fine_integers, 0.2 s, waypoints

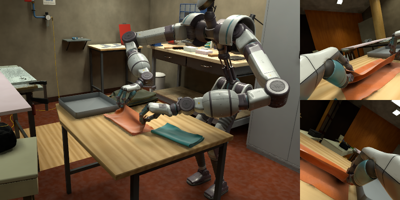R 714 -114 781, 51 8 -85, 86 4 52, 0, tips 19 51 153, 31 61 155, 5 63 156. L 725 160 779, 34 -53 -78, -82 24 -52, 0, tips 23 -54 151, 32 -71 155, 7 -64 152. Base. Camera 1519 1389 1372, -53 -79 -31, -83 55 3
71442,-11444,78117,18786,20000,6084,0,1893,5071,15340,3081,6114,15450,484,6273,15563,72480,15979,77925,16148,-24682,10496,0,2318,-5433,15084,3198,-7111,15523,669,-6393,15208,0,0,0

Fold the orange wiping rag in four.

70569,-11465,77447,18558,19802,6304,0,2540,8335,13904,2808,3958,14452,670,5061,14896,71672,15888,77248,15976,-24894,10855,0,2510,-7753,14002,2905,-4995,14567,689,-5896,14970,-1,3,-1
